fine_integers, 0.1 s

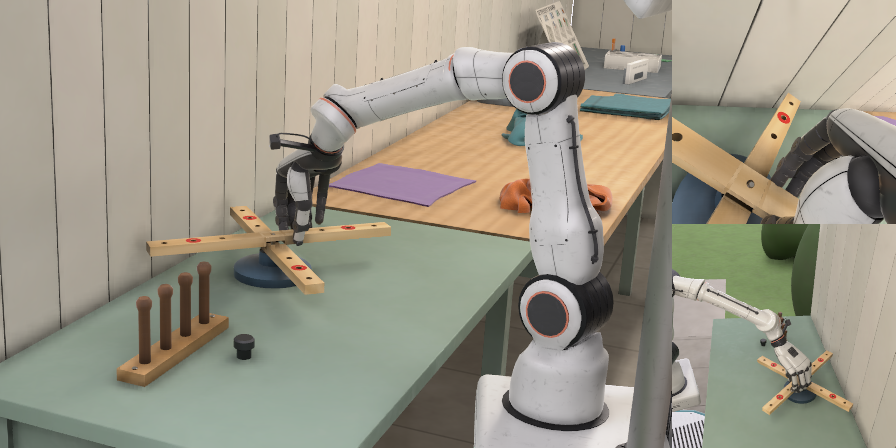R 555 -350 886, 4 2 -100, 49 -87 0, 30, tips 21 38 177, 31 89 178, 5 89 178, -18 89 172, -39 84 155. Camera 226 1677 1548, 11 -95 -30, -99 -13 4
55487,-35023,88647,-30300,-7876,-734,3003,2092,3759,17668,3057,8877,17844,530,8906,17798,-1785,8949,17232,-3869,8421,15528

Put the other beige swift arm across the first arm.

55461,-34955,87770,-30307,-7875,-776,1534,2114,6471,16962,2949,7124,17267,571,8034,17498,-1780,8646,17131,-3864,8418,15530
